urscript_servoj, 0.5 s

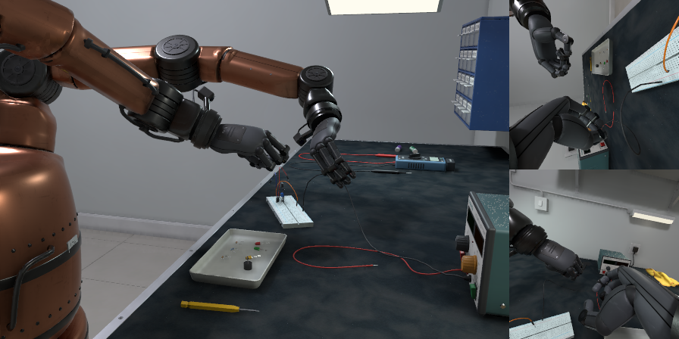R joints 12 61 42 106 28 -51 -24, 600 67 118, 40 57 -72, 91 -35 23, 9, tips 15 25 90, 14 55 92, 5 37 62, -8 34 55. L joints 19 75 35 36 1 58 -133, 709 124 86, 59 -22 -78, 25 97 -8, 4, tips 13 -31 104, 18 -48 105, 3 -48 105, -11 -48 102. Torso joints 25. Camera 789 -686 301, -28 93 -24, 96 28 -1
servoj([0.2105, 1.0709, 0.7297, 1.8508, 0.4850, -0.8929, -0.4170]) # right
rq_move(228) # right
set_thumb([0.015, 0.025, 0.090]) # right
set_index([0.014, 0.055, 0.092]) # right
set_middle([0.005, 0.037, 0.062]) # right
set_ring([-0.008, 0.034, 0.055]) # right
servoj([0.3258, 1.3016, 0.6130, 0.6336, 0.0189, 1.0133, -2.3251]) # left
rq_move(241) # left
set_thumb([0.013, -0.031, 0.104]) # left
set_index([0.018, -0.048, 0.105]) # left
set_middle([0.003, -0.048, 0.105]) # left
set_ring([-0.011, -0.048, 0.102]) # left
set_torso([0.025])

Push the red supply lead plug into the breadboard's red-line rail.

servoj([0.1185, 0.9289, 0.4302, 1.6054, 0.5669, -0.3173, -0.9209]) # right
rq_move(230) # right
set_thumb([0.015, 0.024, 0.091]) # right
set_index([0.014, 0.055, 0.091]) # right
servoj([0.3248, 1.3023, 0.6126, 0.6322, 0.0186, 1.0136, -2.3244]) # left
rq_move(239) # left
set_thumb([0.013, -0.030, 0.104]) # left
set_ring([-0.011, -0.049, 0.102]) # left
